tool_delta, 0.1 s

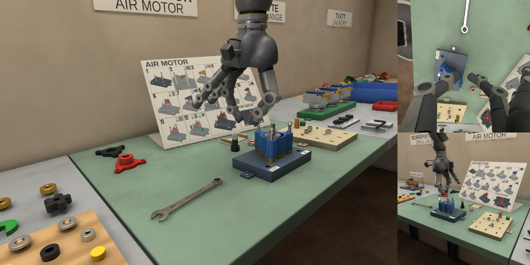R 100 122 533, -6 100 7, -75 -9 65, 17, tips 0 -21 176, 30 124 158, 0 19 178, -30 124 157. Base. Camera 250, -2 28 96, 100 7 0

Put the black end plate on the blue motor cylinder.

R530546508502501475509t500495500i500501500m500505500r500500500 B500500500
